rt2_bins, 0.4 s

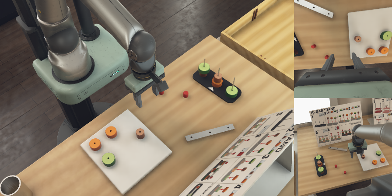R 412 68 938, 0 1 -100, 0 -100 -1, 56. Camera 905 -278 1781, -48 33 -81, 65 76 -7

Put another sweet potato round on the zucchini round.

0 112 56 119 127 128 128 116
